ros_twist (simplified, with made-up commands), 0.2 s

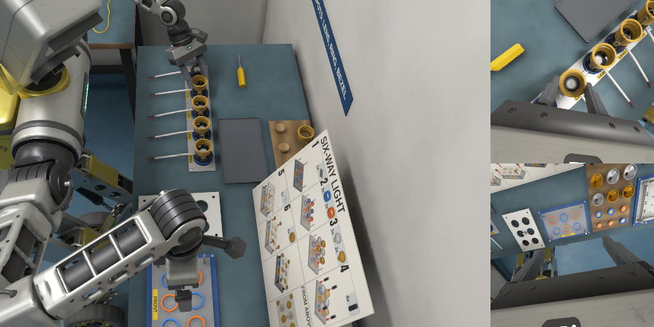R 301 -390 311, 0 0 -100, 0 -100 0, 110. L 360 304 62, 31 -43 -85, -81 -59 0, 47. Base. Camera 318 -681 1081, 12 55 -83, 99 -11 7

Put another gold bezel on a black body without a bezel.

right_twist: {linear: {x: 0.000, y: 0.000, z: 0.000}, angular: {x: 0.00, y: 0.00, z: 0.00}}
right_gripper: {position: 0.110}
left_twist: {linear: {x: 0.003, y: 0.000, z: -0.002}, angular: {x: 0.00, y: 0.00, z: 0.00}}
left_gripper: {position: 0.057}
cmd_vel: {linear: {x: 0.000, y: 0.000}, angular: {z: 0.00}}
